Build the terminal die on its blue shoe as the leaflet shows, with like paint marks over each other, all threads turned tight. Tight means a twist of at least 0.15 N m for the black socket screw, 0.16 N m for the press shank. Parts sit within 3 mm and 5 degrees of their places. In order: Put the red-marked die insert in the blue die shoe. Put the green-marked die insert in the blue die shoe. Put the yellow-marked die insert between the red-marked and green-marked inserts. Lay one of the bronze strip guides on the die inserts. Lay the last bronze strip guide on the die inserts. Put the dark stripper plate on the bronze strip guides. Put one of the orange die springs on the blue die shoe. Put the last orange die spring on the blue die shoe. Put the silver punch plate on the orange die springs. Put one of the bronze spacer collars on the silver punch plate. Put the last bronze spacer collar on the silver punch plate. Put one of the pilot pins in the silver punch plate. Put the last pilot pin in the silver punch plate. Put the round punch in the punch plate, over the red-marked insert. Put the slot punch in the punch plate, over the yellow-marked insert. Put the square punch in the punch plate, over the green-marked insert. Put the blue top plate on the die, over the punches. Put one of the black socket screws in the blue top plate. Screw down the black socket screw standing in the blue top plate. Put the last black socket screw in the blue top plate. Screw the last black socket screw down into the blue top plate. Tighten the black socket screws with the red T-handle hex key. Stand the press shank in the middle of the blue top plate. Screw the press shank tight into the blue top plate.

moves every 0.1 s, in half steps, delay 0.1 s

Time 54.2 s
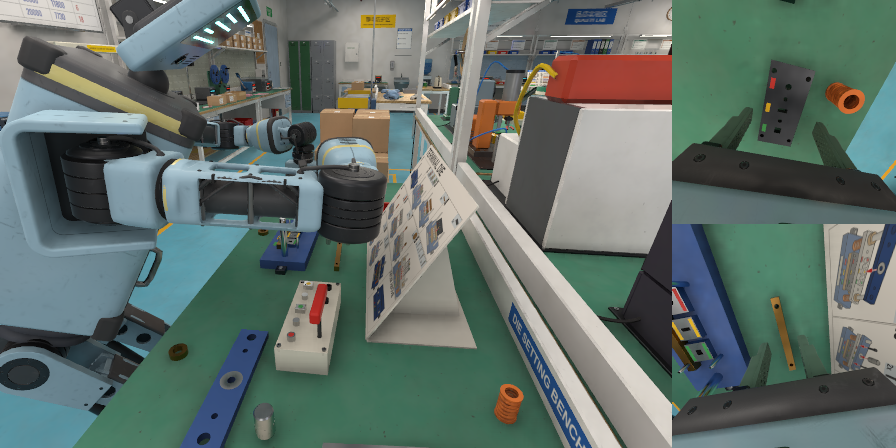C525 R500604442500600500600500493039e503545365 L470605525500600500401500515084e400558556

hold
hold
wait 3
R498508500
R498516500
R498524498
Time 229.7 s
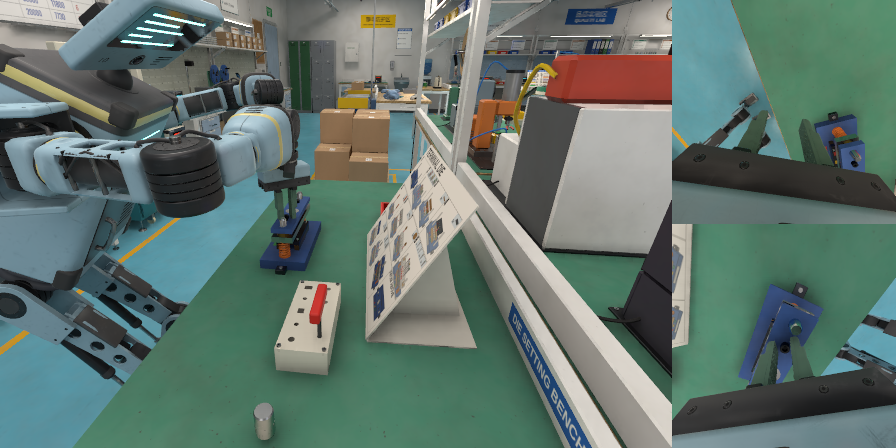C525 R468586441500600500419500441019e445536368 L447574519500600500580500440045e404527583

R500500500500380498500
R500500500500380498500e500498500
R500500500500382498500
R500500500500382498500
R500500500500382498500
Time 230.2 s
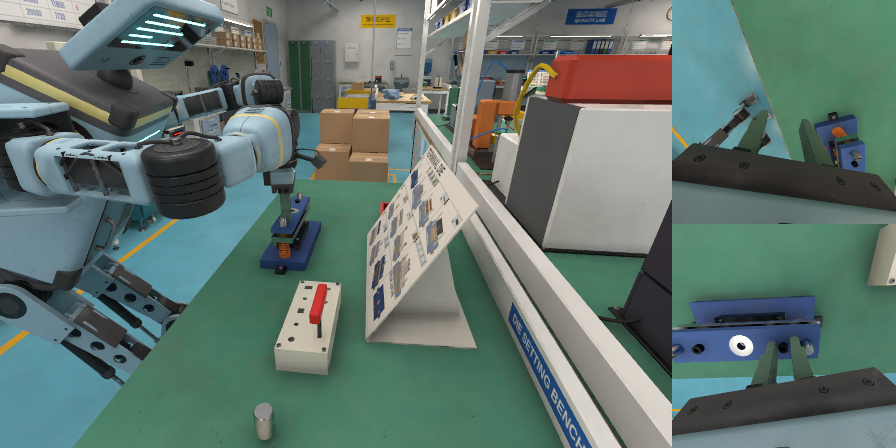C525 R468586441500600501528500404019e445537368 L447574519500600500580500440045e404527583

R500500500500382498500
R500500500498382498500e500496500
R500500500498382498500
R500500502500380498500
R500500500500382500500
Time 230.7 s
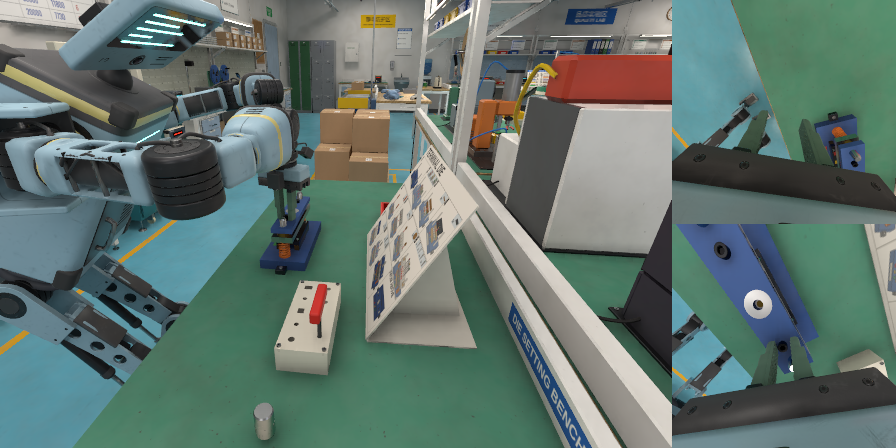C525 R468586441500600500596500471019e445537368 L447574519500600500580500440045e404527583

R500500500500380500500
R500500500500380498500e500496500
R500500500500380498500
R500500500498382498500
R500500500498382498500
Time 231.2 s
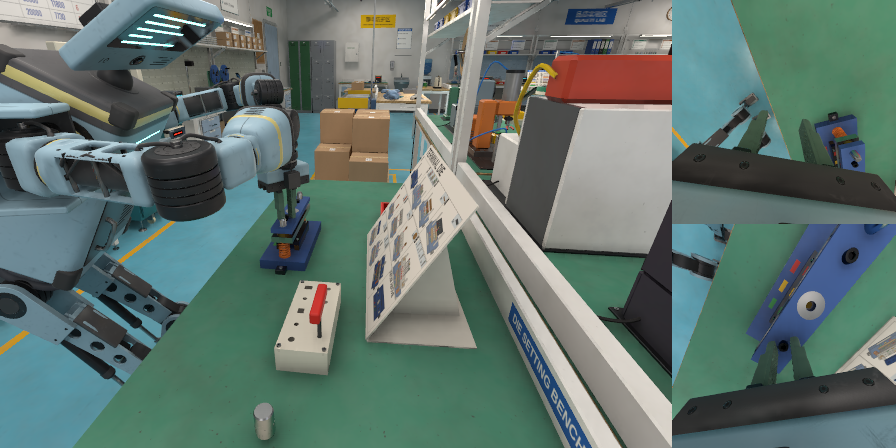C525 R468586441500600501560500580019e445538368 L447574519500600500580500440045e404527583

R500500500500380498500
R500500500500382500500e500496500
R500500500500382498500
R500500500500380498500
R500500500498380498500
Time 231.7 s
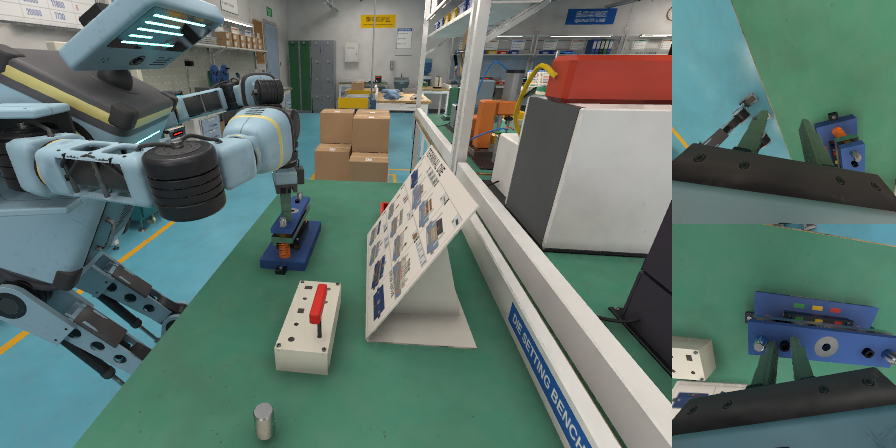C525 R468586441500600501466499594019e445538368 L447574519500600500580500440045e404527583

R500500500498398498488
R500500500500480500500
R502502498500568502500e500494500
R502502498500610502500
R502502498500620500500
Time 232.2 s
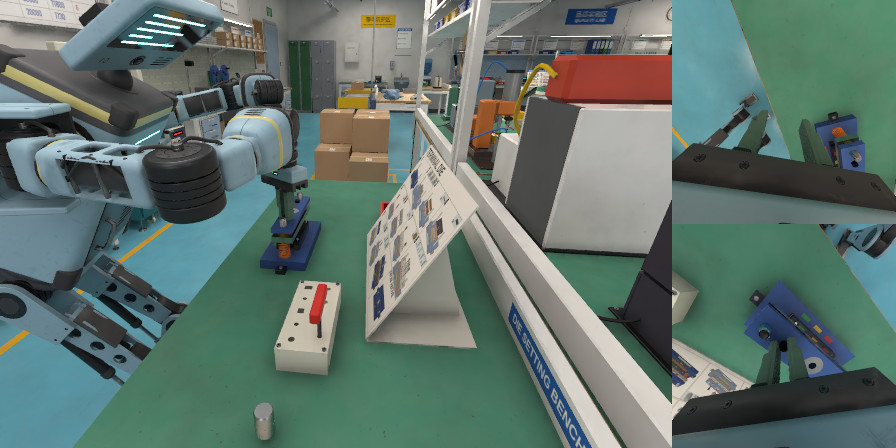C525 R468586441500600501439499579012e445538368 L447574519500600500580500440045e404527583

R502502498500622502500
R502502498500618502500
R502502498500620502500e500496500
R502502498500612500500
R502502498500570500500
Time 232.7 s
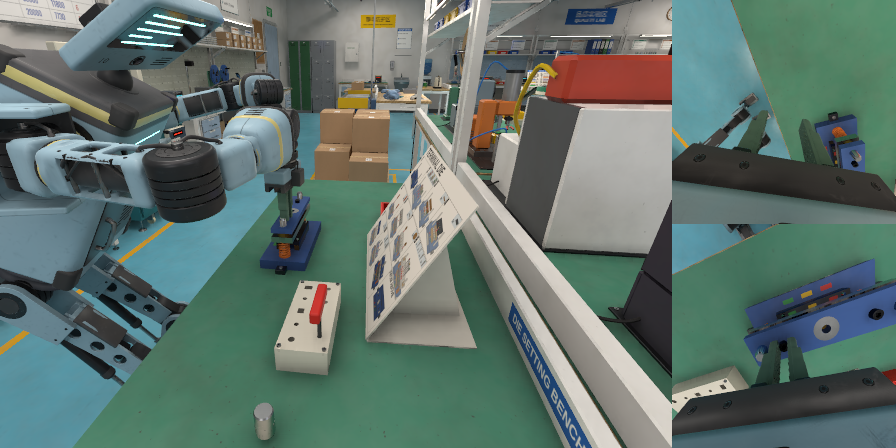C525 R468586441500600500544500590012e445538368 L447574519500600500580500440045e404527583

R502500500500526500500
hold
hold
R502502500500548500500
R502502500500598500500
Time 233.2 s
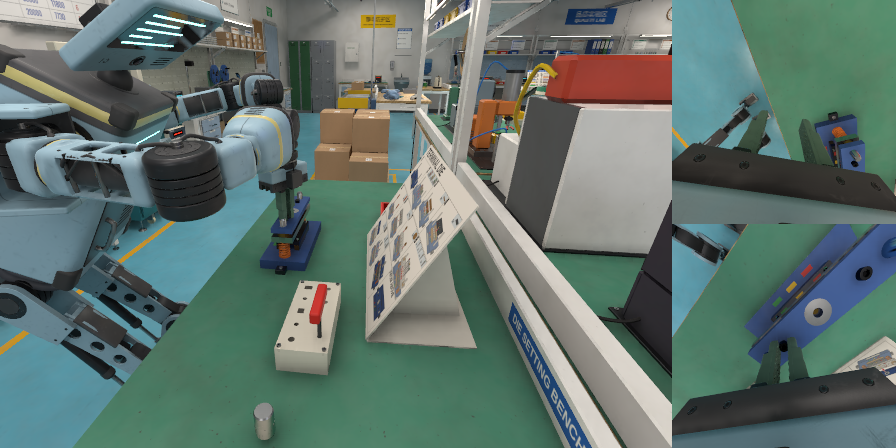C525 R468586441500600500562500578012e445538368 L447574519500600500580500440045e404527583

R502502500500616500500
R502502500500618502500e500494500
R502502500502618502500
R502502500502618500500
R502502500500620500500
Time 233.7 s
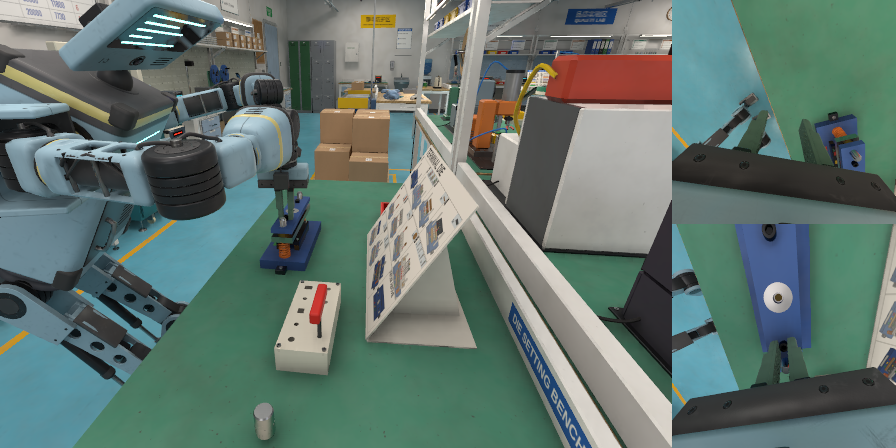C525 R467586441500600501598500478012e445538368 L447574519500600500580500440045e404527583

R502502500500618502500
R504502500500620502500e500494502
R504502500500620500500
R504502500500620500500
R504502500502620500500
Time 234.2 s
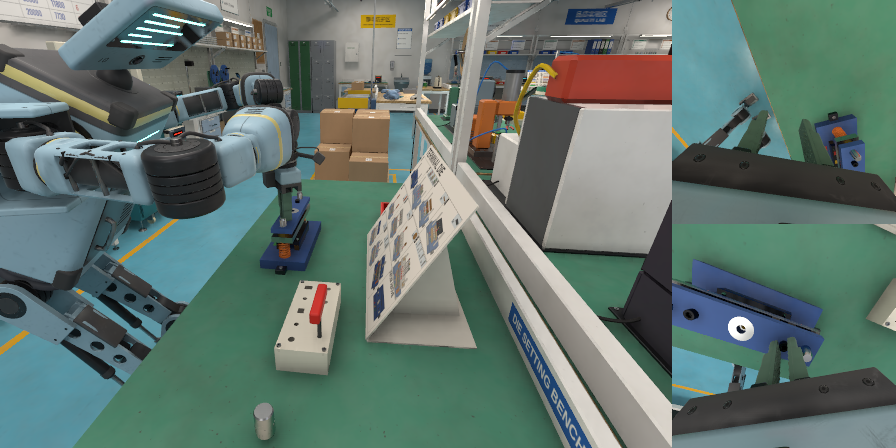C525 R467586441500600500534500406012e445537368 L447574519500600500580500440045e404526583

R504502498500620500500
R504502498500618500500e500494500
R504502498500620502500
R504502498500620502500
R504502498500618500500
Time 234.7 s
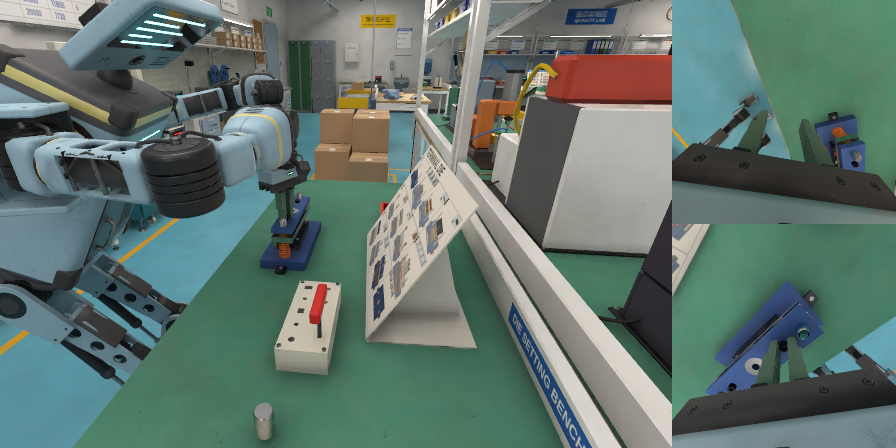C525 R467586441499600501424500435012e445537368 L447574519500600500580500440045e404527583

R504502498500604500510
R504502498500520500507e500496500
R502500498500432500500
R500498500500390498500
R498500500500384498500
